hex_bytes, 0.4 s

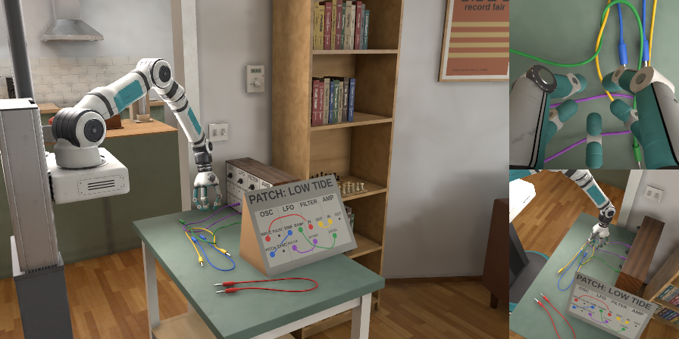R -189 623 1661, 13 95 -28, -83 26 49, 37, tips 0 -26 146, 26 -8 146, 16 22 146, -16 22 147, -26 -9 146. Base. Camera 735, 0 27 96, 100 1 0

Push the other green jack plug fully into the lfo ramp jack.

85F8AA80563F8F5AF7C3D800800800800800800800800800800800800800800800800800800
